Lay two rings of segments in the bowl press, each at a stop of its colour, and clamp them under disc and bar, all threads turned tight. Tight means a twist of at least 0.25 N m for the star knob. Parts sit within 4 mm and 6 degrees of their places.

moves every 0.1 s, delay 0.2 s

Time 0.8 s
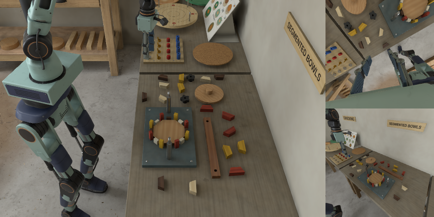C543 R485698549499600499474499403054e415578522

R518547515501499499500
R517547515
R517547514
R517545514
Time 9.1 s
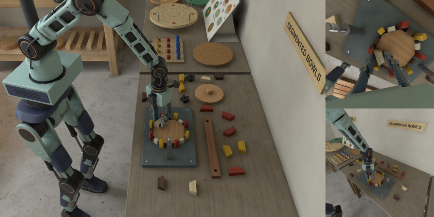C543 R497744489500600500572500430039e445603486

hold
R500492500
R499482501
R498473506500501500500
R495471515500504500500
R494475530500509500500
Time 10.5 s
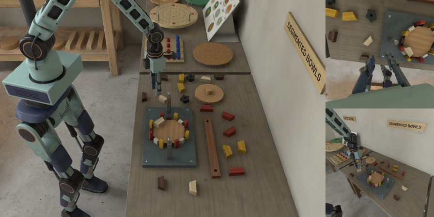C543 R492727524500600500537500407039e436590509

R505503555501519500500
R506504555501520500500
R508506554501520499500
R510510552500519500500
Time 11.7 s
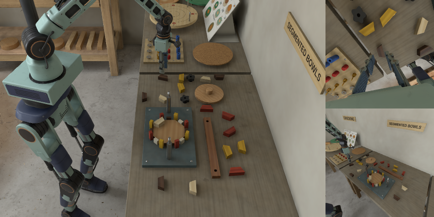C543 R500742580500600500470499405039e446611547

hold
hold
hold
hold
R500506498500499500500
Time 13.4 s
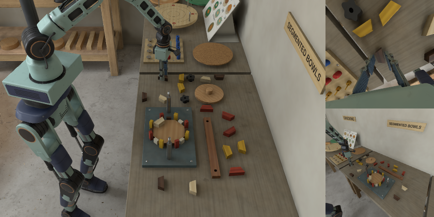C543 R500752579500600500471500404032e449617548

hold
hold
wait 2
R500492500
R499483498
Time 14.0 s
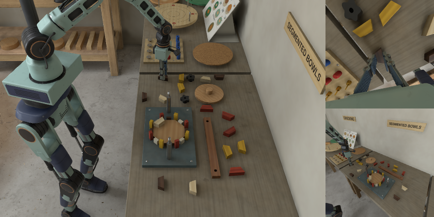C543 R500752580500600500471500404023e449617548

R495475492
R490473482500499500500
R487475469500497500500
R485479457499496501500
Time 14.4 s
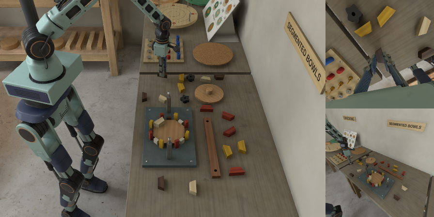C543 R498744577501600500471501404023e447612546

R487484450499496501500
R489487448499496501500
R492490447499496501500
R494491447500496500500
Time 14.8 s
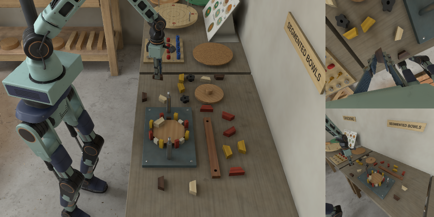C543 R493736558500600500476500403023e441600535

R496492446500495500500
R498493446499495500500
R500494446499496501500
R501495446499496501500
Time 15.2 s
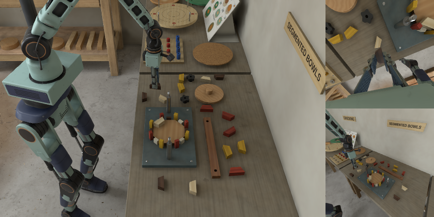C543 R491731532501600501484501401023e438592518

R504495446499496500500
R506495445499496500500
R507496446500496500500
R508498446500495500500
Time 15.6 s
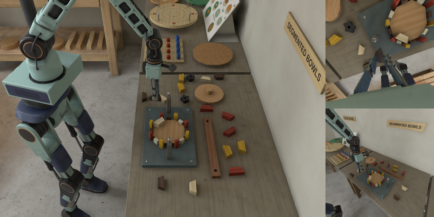C543 R492729512500600500489500401023e437591508

R511498446499495500500
R513499446499496500500e503510470
R516501449499496500500
R519502450500496500500
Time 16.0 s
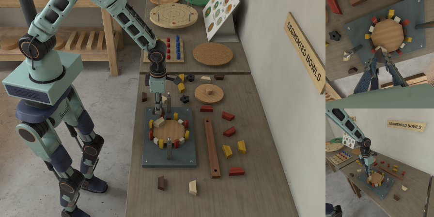C543 R497728489500600500497500400023e437593496

R519505457
R518509467499499499500
R512513481
R506514492
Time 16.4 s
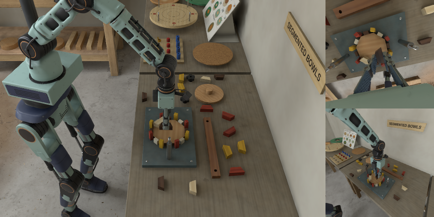C543 R505730468499600501501501400023e441600483

R502511498
R500506500
R500502500
R500501500
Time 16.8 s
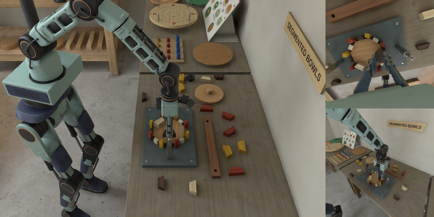C543 R507735465500600500501500400023e444605481

hold
hold
hold
R500504501
R500510501
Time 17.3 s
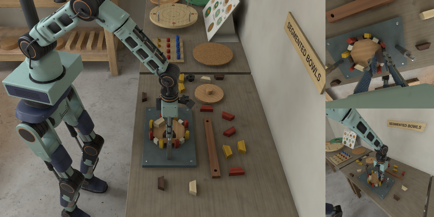C543 R507736465500600500501500400023e445606481

R500513500
R500513500
R500512500
R500511500
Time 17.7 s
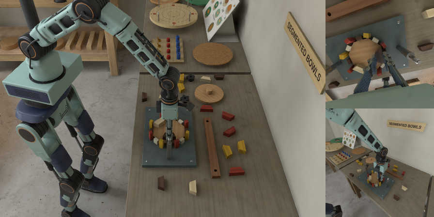C543 R507740465500600500501500400023e446607480

R500508500
R500505500
hold
hold
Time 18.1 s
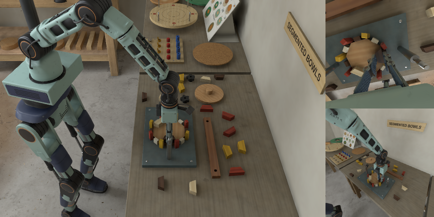C543 R507744465500600500501500400023e448610480

R500503500500500500516
hold
hold
hold
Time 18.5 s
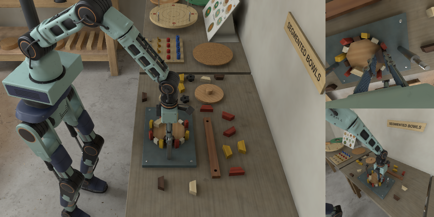C543 R507744465500600500501500400029e448610480

hold
hold
R500492500
R499483500
R496478504
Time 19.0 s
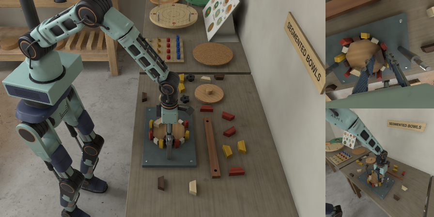C543 R507744465500600500501500400039e448611480

R490479509500502500500
R482482521500506500500
R476486533500509500500
R476490543500512500500
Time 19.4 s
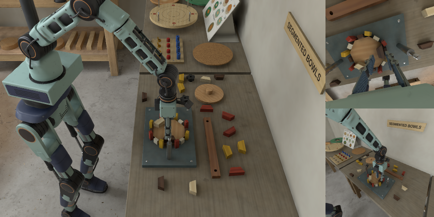C543 R505736467500600500500500400039e444604482

R479493548501514501500
R483496551501514501500
R488498552500514501500
R493499553500514501500
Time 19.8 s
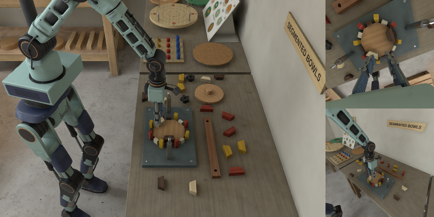C543 R495731484501600500483500401039e438594493

R498501554501514500500
R502503554501514500500
R506504552501513500500
R512507551501514500500
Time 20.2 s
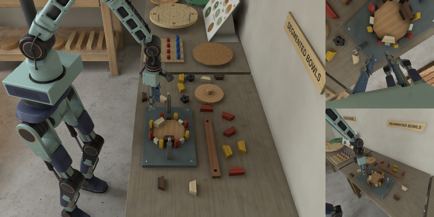C543 R491731506500600500463500407039e437591507

R516511548501514500500
R518516540500511500500
R517519528500507500500
R511520516
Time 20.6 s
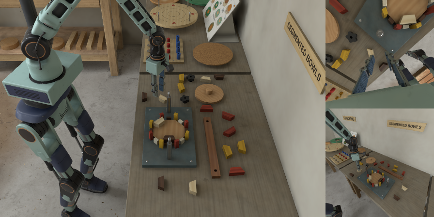C543 R495734528500600500444500417039e441595520

R505518505
R501513500
R500507499
hold
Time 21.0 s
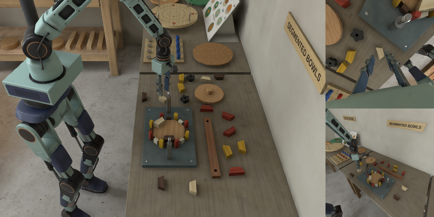C543 R500742536500600499439499421039e447603527

R500501500
hold
hold
hold
R499506500500501500500
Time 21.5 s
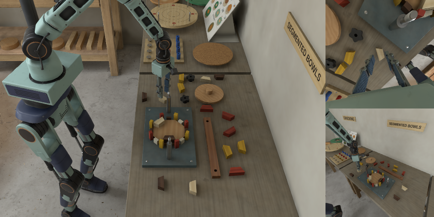C543 R500744536500600500439500421039e448604526

R498512499
R499517499
R500517500
R500512501
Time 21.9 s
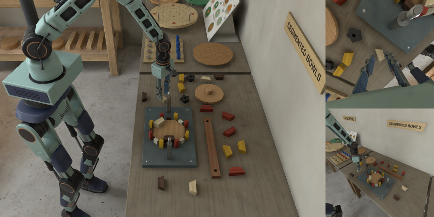C543 R500748536500600500438500421039e449605527

R500506500
R500502500
hold
R500500500500500500473
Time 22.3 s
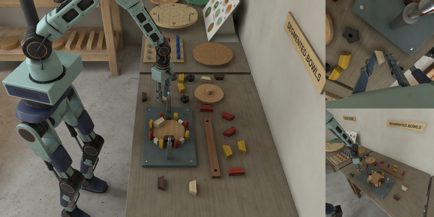C543 R500752536500600500439500421039e452609527

hold
R500501500
R500501500
hold
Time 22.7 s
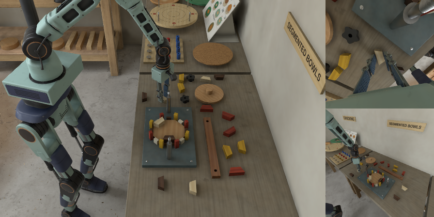C543 R500752536500600500439500421024e452609527

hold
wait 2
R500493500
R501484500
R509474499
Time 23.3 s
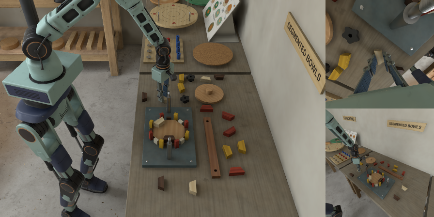C543 R500752536500600500439500421023e452609527

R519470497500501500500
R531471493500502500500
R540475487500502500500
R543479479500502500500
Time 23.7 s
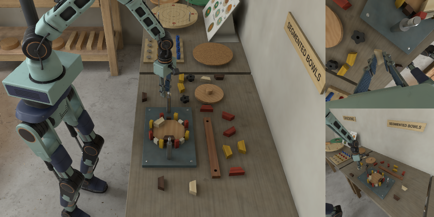C543 R504743536500600500438500421023e448604526

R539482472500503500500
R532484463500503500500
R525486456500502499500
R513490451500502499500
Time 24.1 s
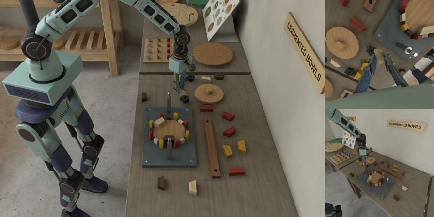C543 R521733528500600500435500424024e452608521

R500493450500503500500
R488497450500503500500
R479501454500502500500
R476506462
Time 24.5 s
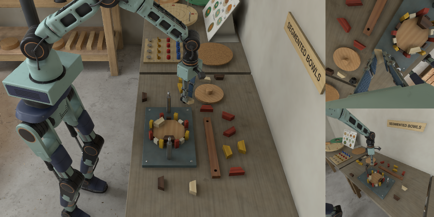C543 R528728507500600500432500426023e454610511

R478510473499501500500
R485513485
R493513494
R498511498
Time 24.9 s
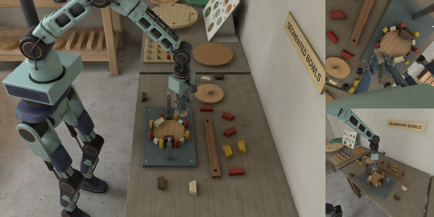C543 R519731491500600500431500428023e451606503

R500507499
R500503500
hold
hold
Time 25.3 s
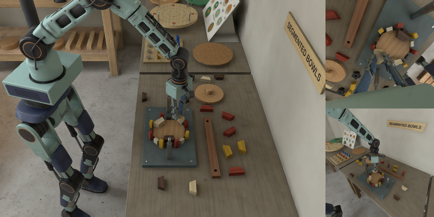C543 R517735489500600500431500428023e452607502

hold
hold
R500505499
R500510498500501500500
R500512499
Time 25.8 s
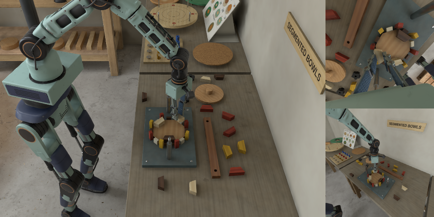C543 R517735489500600500431500428023e452607502

R500512500
R500513500
R501512500
R501508500
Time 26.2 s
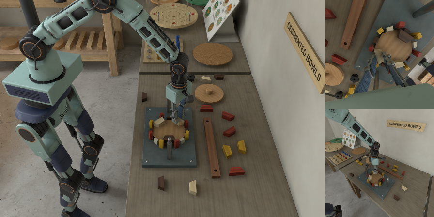C543 R517741489500600500430499429023e454610501

R500505501
hold
hold
R500503500500500500516
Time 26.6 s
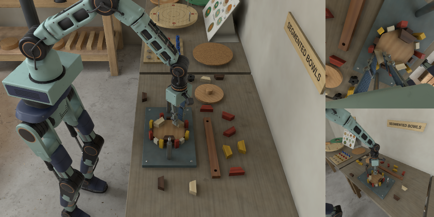C543 R517743489500600500430500429023e455612501

hold
hold
hold
hold
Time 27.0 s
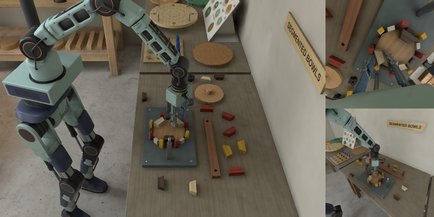C543 R517744489500600500430499429039e455612501

hold
R500492500
R499483500
R493480501500501500500
R484483503500502500500
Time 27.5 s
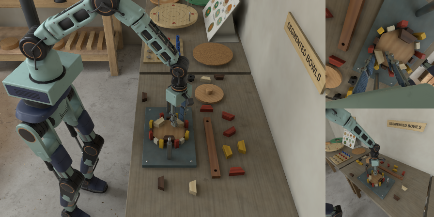C543 R517743489500600500430500429039e455611501

R470486509501507500500
R459489516501513500500
R456493525500516500500
R456497533500517501500
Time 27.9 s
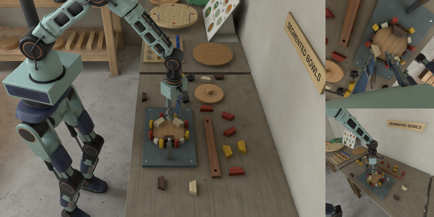C543 R510735490500600500426500432039e448603503

R459500538500517501500
R462501543500518501500
R468502546500518501500
R474503549501517501500
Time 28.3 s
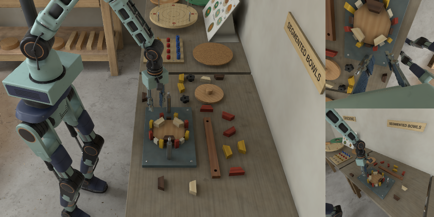C543 R491733503501600500412501453039e438592512

R480506552501517501500
R486507553500517501500
R493511546500514501500
R499514539501510500500
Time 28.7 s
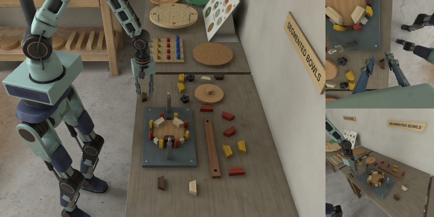C543 R478734524501600500403501478039e432589526

R502516522501505500500
R502516510
R501512502
R500507500
